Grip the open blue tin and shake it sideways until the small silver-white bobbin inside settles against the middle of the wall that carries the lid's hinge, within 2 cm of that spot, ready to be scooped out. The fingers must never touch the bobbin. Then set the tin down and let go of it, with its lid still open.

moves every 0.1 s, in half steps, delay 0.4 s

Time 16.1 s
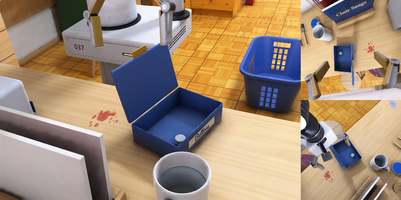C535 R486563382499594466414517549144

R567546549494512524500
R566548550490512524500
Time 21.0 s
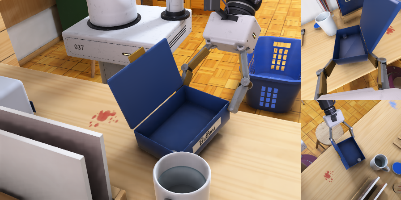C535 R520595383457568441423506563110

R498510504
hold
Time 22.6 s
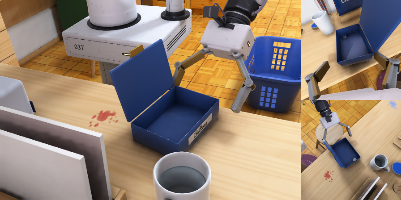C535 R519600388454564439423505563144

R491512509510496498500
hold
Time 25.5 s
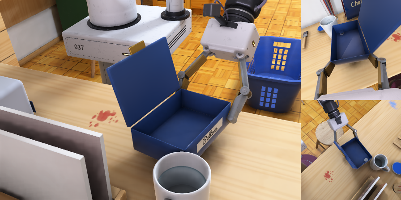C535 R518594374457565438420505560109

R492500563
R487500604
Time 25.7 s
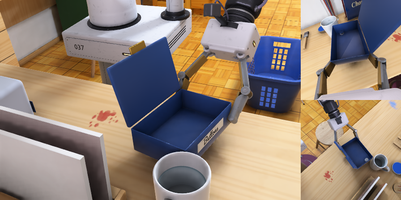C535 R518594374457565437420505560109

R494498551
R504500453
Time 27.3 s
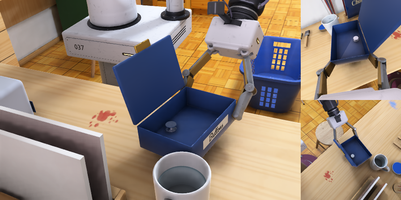C535 R521594377458566438420506560109

R485498537
R463498589
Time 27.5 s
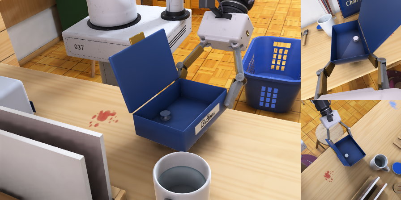C535 R518594385459566437420507559109

R483498541
R519500456
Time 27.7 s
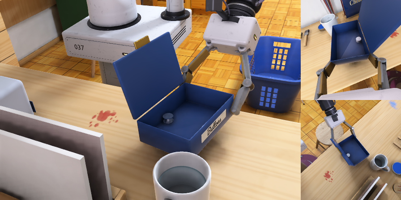C535 R521594377458566438420506560109

R532500422
R521500446
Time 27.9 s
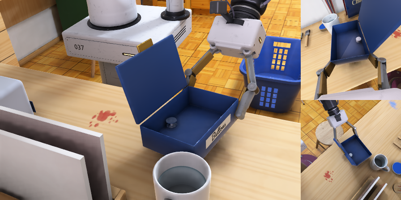C535 R522594377458566438420506560109

R507498481
hold
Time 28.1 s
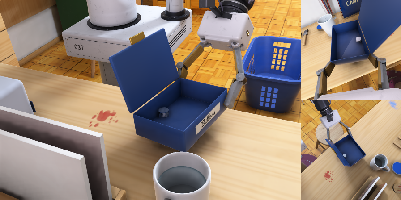C535 R518593385459566437420507559109

hold
hold
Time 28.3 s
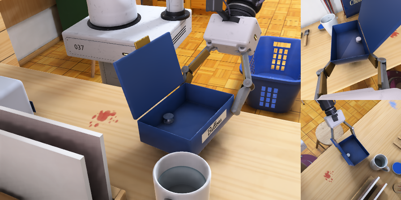C535 R522594377458566438420506560109

R495502513502500501500
R490506528504500502500
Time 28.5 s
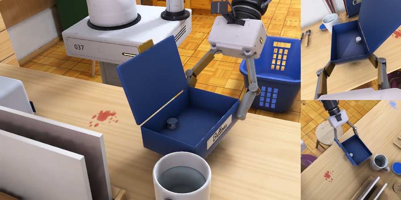C535 R522594375458566438420506560109

R486512544507500504500
R482518552508500506500
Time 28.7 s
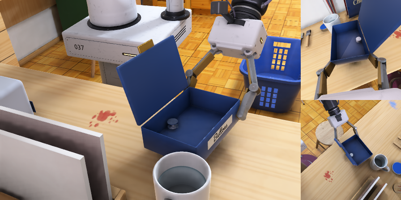C535 R522594375459566437420507560109

R481522553508500506500
R483526550509500505500
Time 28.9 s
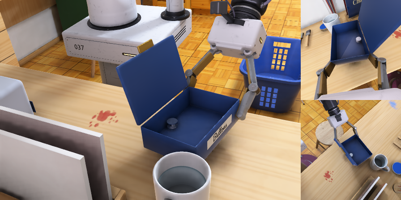C535 R522594376459566438420506560109

R486528540
R491526527
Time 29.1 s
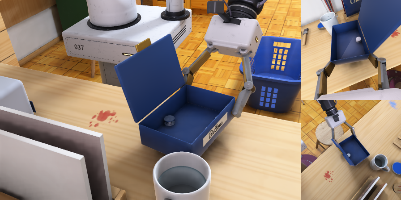C535 R521595380458567439420504560109

R494522515
R499516506
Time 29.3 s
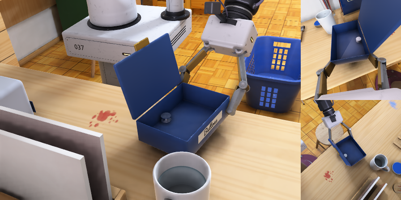C535 R519597384457568440420502560109

R499512502
hold
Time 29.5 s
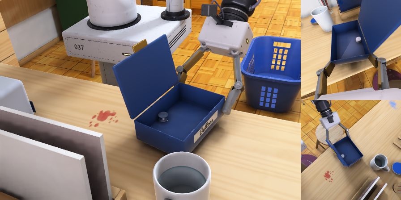C535 R518599388457569442420500560109

hold
R500500500
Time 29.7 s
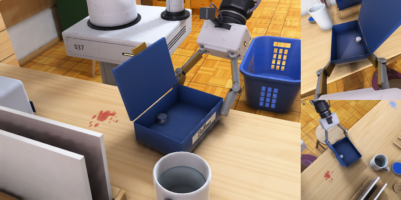C535 R518601389457569442420500560109

hold
hold
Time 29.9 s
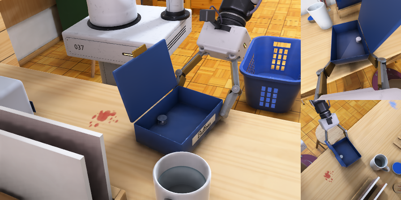C535 R518602389457569442420500560109

R500500500500500500535
hold
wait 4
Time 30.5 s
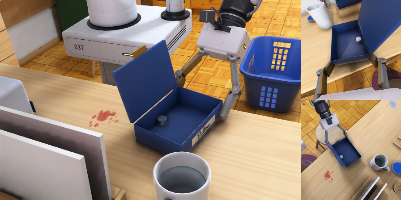C535 R517602389457569442420500560109

hold
hold
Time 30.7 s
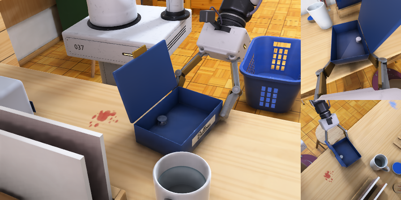C535 R518602389457569442420500560112

hold
hold
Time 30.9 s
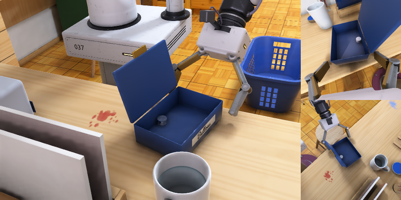C535 R517602389457569442420500560144

R512482515
R526462532503500499500
R542438553505500496500
R550424564507500495500
R548426563508500493500
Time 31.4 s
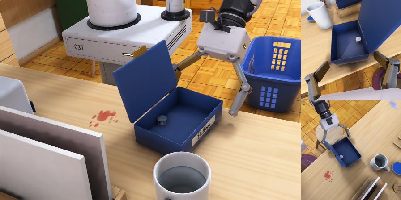C535 R517602389457569442420500560144

R541436555507500495500
R526460536506502497500
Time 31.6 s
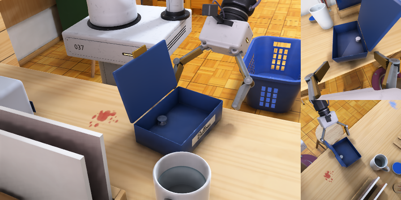C535 R520599392457569442420500560144

hold
hold
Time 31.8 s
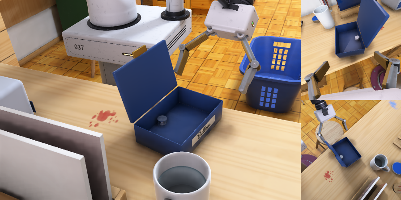C535 R524592398458571444420500560144

hold
hold
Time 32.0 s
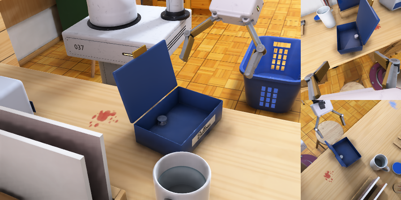C535 R528587402460573445420500560144

hold
hold
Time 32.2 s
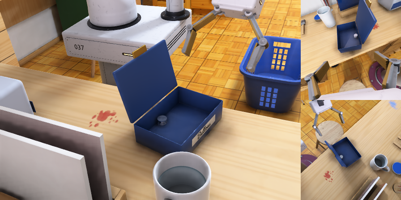C535 R528585404459574446420500560144

hold
hold
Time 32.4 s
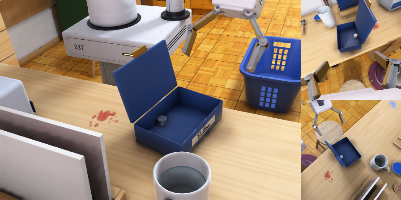C535 R528585404459574446420500560144

hold
hold
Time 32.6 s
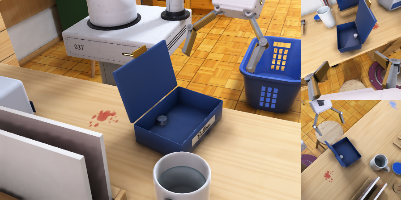C535 R528585404459574446420500560144

hold
hold
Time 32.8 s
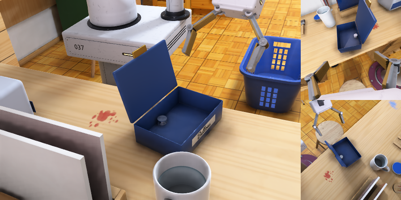C535 R528585404459574446420500560144

hold
hold
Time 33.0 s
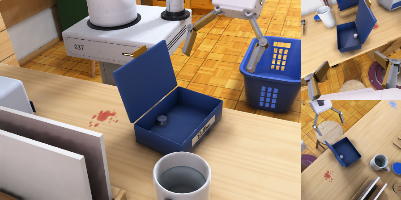C535 R528585404459574446420500560144

hold
hold
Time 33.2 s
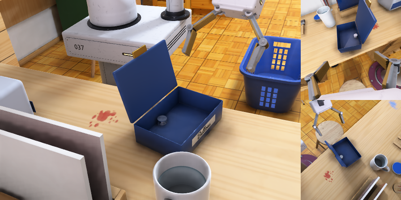C535 R528585404459574446420500560144

hold
hold
